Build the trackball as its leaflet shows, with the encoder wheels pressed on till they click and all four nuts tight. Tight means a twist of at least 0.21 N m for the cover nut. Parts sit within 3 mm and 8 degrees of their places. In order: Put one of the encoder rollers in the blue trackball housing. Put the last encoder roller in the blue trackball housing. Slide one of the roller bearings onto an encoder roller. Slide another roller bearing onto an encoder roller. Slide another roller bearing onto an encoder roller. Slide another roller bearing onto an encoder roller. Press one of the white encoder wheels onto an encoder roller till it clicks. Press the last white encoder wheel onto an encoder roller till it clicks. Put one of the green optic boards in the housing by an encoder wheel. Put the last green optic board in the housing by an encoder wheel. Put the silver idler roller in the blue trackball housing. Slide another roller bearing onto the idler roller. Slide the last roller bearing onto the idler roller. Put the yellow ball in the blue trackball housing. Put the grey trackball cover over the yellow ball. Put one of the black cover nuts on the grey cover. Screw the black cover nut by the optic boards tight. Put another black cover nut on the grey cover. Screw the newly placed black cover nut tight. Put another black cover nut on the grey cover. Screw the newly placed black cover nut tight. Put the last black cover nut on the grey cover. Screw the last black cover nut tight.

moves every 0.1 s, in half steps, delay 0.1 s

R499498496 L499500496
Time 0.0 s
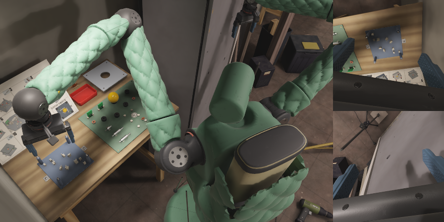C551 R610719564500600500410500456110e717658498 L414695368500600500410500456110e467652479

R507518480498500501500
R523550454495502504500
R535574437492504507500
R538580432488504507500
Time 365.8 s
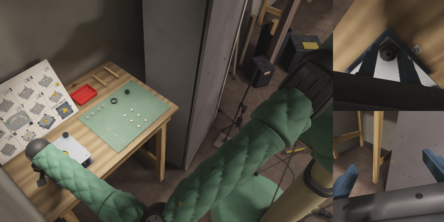C551 R635821474402514517511466593110e780731437 L397762372500600500400500494033e505692308

L504496500500386500500
L504496500500386500500
L502496500500388500500
L502496500500386500500
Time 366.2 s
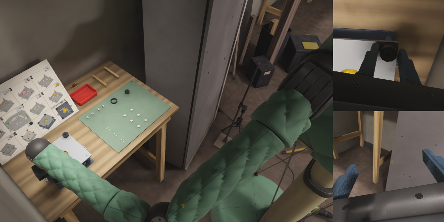C551 R635821474402514517511466593110e780731437 L397762372500600500438500422033e507700311

L502496500500388500500
L502496500498388500500
L504496502498388500500
L504496500500388500500
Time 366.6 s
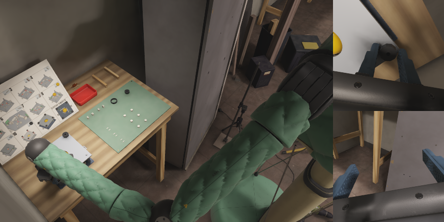C551 R635821474402514517511466593110e780731437 L397762371500600500506500400033e509706315

L504496500500386502500
L502496500500388500500
L502496502500390500500
L502496502498388500500
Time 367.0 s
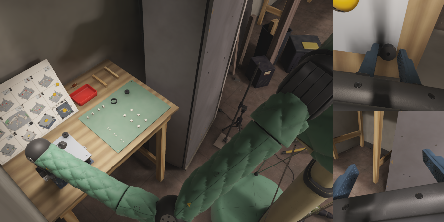C551 R635821474402514517511466593110e780731437 L397762371500600501578500437033e513716322

L504496500498388500500
L502496500500410500500
L502496500500456500500
hold
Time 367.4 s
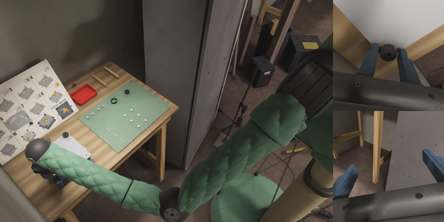C551 R635821474402514517511466593110e780731437 L397762372501600501600499502033e515725333

L504496500498500502500
L504496500498502502467
hold
L502496500500500500500
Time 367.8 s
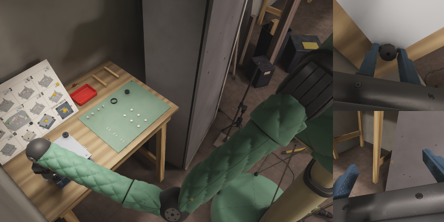C551 R635821474402514517511466593110e780731437 L397762371500600500600500503033e516726333

hold
hold
hold
L502496500500526500500
L502496500500570500500
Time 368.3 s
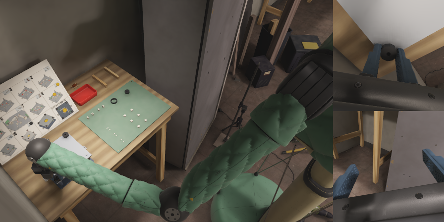C551 R635821474402514516511466593110e780731437 L397762372500600500600500497026e515725332

L504496500500600500500
L504496500500612500500
L504496500500614500500
L504496500500614500500
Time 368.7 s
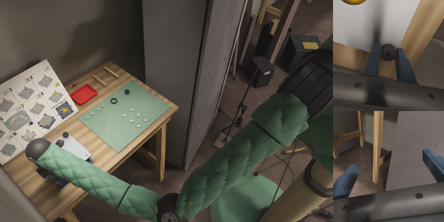C551 R635821474402514517511466593110e780731437 L397762372500600500569500428025e513716323

L504496500500614500500
L504496500498612500500
L504496500498614500500
L504496500500614500500
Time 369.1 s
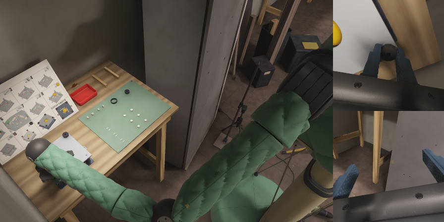C551 R635821474402514517511466593110e780731437 L397762372500600500492500400025e510707315

L504496500500614500500
L504496500498612500500
L504496500498614500500
L504496500500610500500
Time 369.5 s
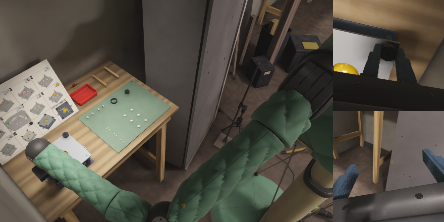C551 R635821474402514517511466593110e780731437 L397762372500600500420500440025e507698310

L504496500500610500500
L504496500500612500500
L504496500500612500500
L504496500500612500500
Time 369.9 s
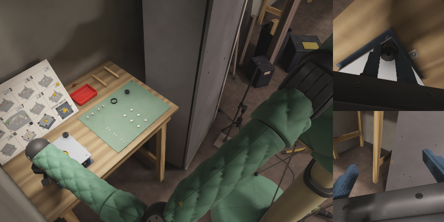C551 R635821474402514517511466593110e780731437 L397762372500600500401500517025e504690307

L504496500500614500500
L504496500500612502500
L504496500500614502500
L504496500500612500500
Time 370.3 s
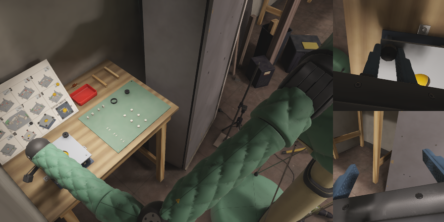C551 R635821474402514517511466593110e780731437 L397762372500600500447500585025e502684306

L504496500500588500500
L504496500500546500500
hold
hold
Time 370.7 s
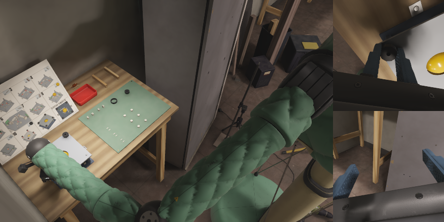C551 R635821474402514517511466593110e780731437 L397762372500600500485500599025e501682305

L504496500500498500510
L504496500500498500508
hold
hold
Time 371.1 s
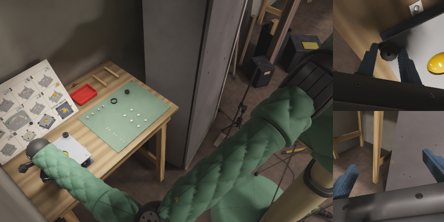C551 R635821474402514517511466593110e780731437 L397762372500600500485500599033e501682305

L502494500500492500500
L502496500500454500500
L502496500500412500500
L502496500500392500500
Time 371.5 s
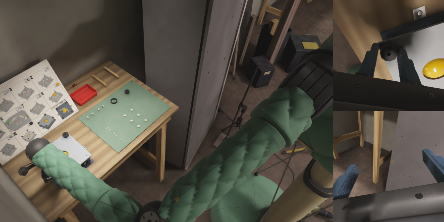C551 R635821474402514517511466593110e780731437 L397762372500600500454500589033e502684305

L502496500500386500500
L504496500500388500500
L504496500500388500500
L502494500498388500500
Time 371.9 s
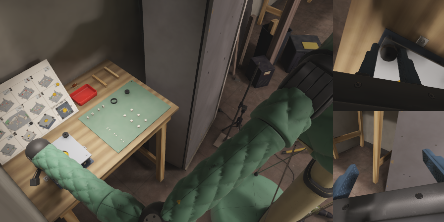C551 R635821474402514517511466593110e780731437 L397762372500600501403500525033e504689307

L502496500498386500500e509540519
L502496500500386500500
L504496500500386500500
L504496500498386500500
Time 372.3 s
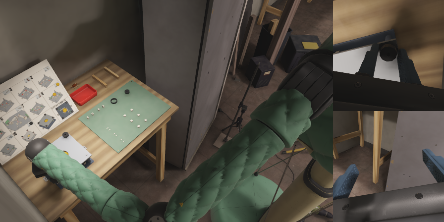C551 R635821474402514517511466593110e780731437 L397762372500600500417501444033e506697309

L504496500498390500500
L502496500500386502500
L502496500500388502500
L504498500500386500500
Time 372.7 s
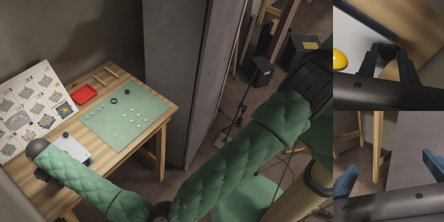C551 R635821474402514517511466593110e780731437 L397762371500600500485500401033e509705314

L502496500500388500500
L502496500500388500500
L502496500498388500500
L504496502498386500500
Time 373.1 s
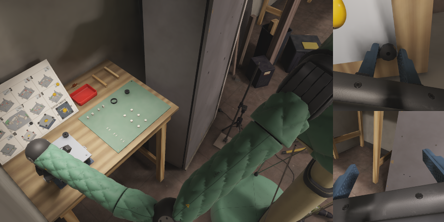C551 R635821474402514517511466593110e780731437 L397762371500600500563500422033e512714321

L504496502500386500500
L504496500500388500500
L502496500498396500500
L502496500498434500500
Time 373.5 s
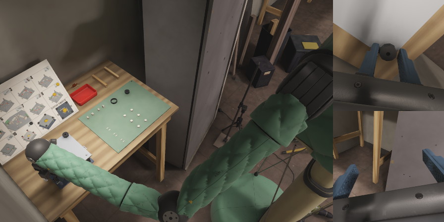C551 R635821474402514517511466593110e780731437 L397762372501600500600500493033e515724331

L504496500500476500500
L502496498500496502500
L502496500500500502467
hold
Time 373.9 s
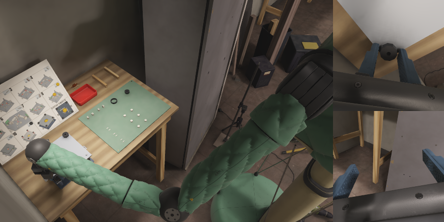C551 R635821474402514517511466593110e780731437 L397762371500600500600500504033e516725333

hold
hold
hold
hold
L502496502500508500500
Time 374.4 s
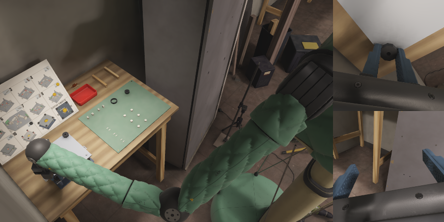C551 R635821474402514517511466593110e780731437 L397762371500600500600500504026e516725333

L502496502500548500500
L502496500500590500500e485460457
L504496498500608500500
L504496498500610500500
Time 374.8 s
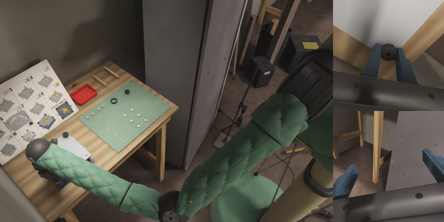C551 R635821474402514517511466593110e780731437 L397762372500600501588500452025e514719325

L504496500498614500500
L504496500498616500500
L504496500500612500500
L504496500500612500500
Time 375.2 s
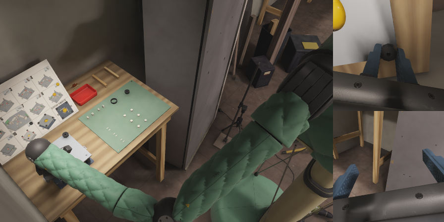C551 R635821474402514517511466593110e780731437 L397762372500600500523500403025e510709317

L504496500500612500500
L504496500500612500500
L504496500500616500500
L504496500500612500500
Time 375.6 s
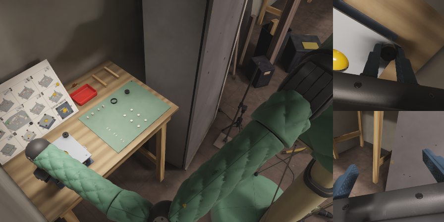C551 R635821474402514517511466593110e780731437 L397762372500600500443500418025e507700312

L504496500500612500500
L504496500500614502500
L504496500500616502500
L504496500500616500500
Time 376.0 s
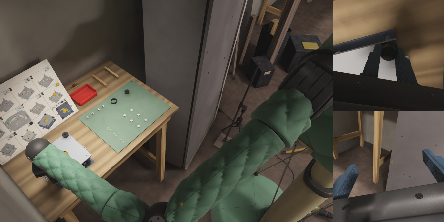C551 R635821474402514517511466593110e780731437 L397762372500600500401500484025e505693308

L504496500500618500500
L504496500500620500500
L502496500500620502500
L502494500500616500500
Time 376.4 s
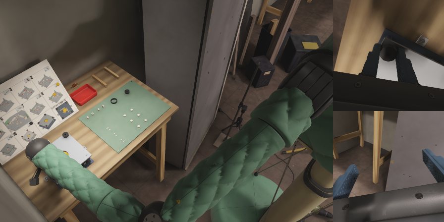C551 R635821474402514517511466593110e780731437 L397762372500600500423500564026e503686306

L502494500500616500500
L504494500500610500500
L502494500500570500500
hold
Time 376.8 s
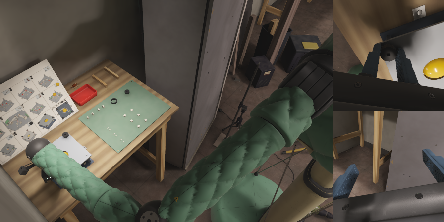C551 R635821474402514517511466593110e780731437 L397762372500600500479500598026e501683305

L504494500
hold
L504494500502506500500
L504494500502534500500
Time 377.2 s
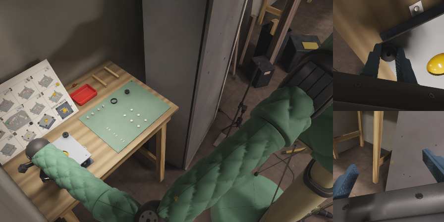C551 R635821474402514517511466593110e780731437 L397762372500600500485500599025e501682305

L504494500500560500500
L502494500500552502500
hold
hold
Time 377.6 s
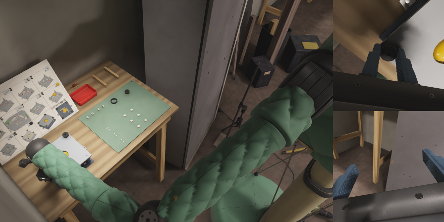C551 R635821474402514517511466593110e780731437 L397762372500600500514500599026e501681305

hold
L504494500500504500510
L504494500500502500508
L502494500500502500500
hold
L504486500
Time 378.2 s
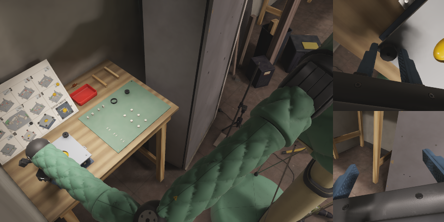C551 R635821474402514517511466593110e780731437 L397762372500600500515500599034e501680305

L504468500
L511458521500492500504
L530460562500476500500
L544466592500464500500
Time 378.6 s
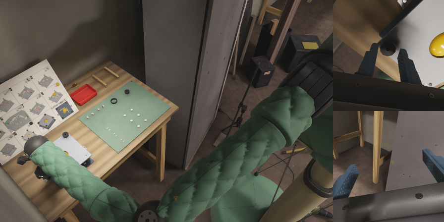C551 R635821474402514517511466593110e780731437 L397757373500600500513500599034e500678304

L546466601500460500500
L546466601500458500500
L546470601500458500500
L546476601500458500500
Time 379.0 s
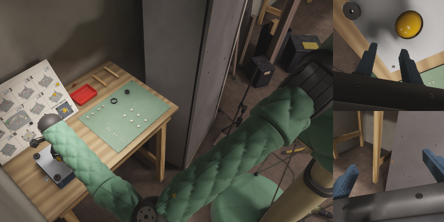C551 R635821474402514517511466593110e780731437 L406750393500600500485500599038e499683309

L546482603500458500500
L548488605500458500500e494560564
L546492601500458500500
L548496603500458500500
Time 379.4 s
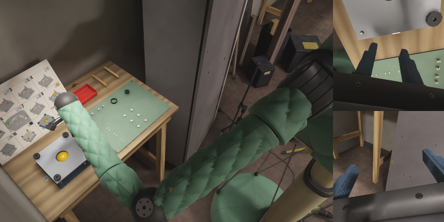C551 R635821474402514517511466593110e780731437 L416747416500600500455500589038e498693320

L546496601500460500500
L548496603500458500500
L546496601500458500500
L546496603502458500500
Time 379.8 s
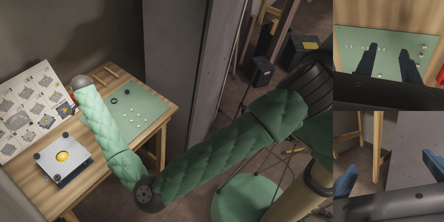C551 R635821474402514517511466593110e780731436 L427747441500600500427500568038e497707340

L546496603500458500500
L546498603500458500500
L548504603500460500500e514548597
L546512599500460500500
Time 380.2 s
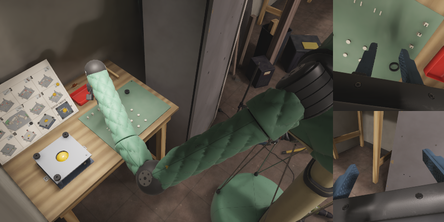C551 R635821474402514517511466593110e780731436 L436747463500600500410500543038e499717359

L546522599500460500500
L544532596500460502500
L544540594500462502500
L542544592500462500500
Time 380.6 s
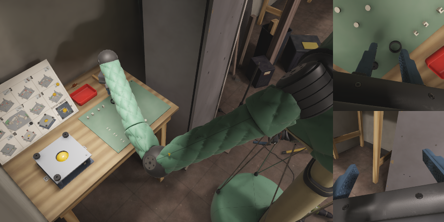C551 R635821474402514517511466593110e780731436 L445754484500600500401500514038e504725378

L542544592500462500500
L539550582500468502500
L530556560500476502500
L516546533502486500500
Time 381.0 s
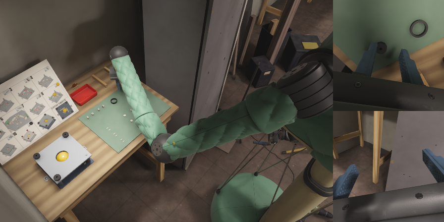C551 R635821474402514517511466593110e780731436 L453765503500600499401500489038e511731393

L509522512
L502502500
L502496498500500502500
hold
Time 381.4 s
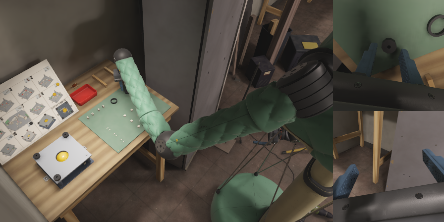C551 R635821474402514517511466593110e780731436 L454770505500600500401500484038e512732395

hold
hold
hold
L500498498
hold
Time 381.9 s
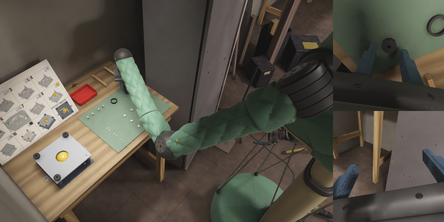C551 R635821474402514517511466593110e780731436 L454770506500600500401500484038e512732395

hold
hold
L502518500500502500500
L502536500
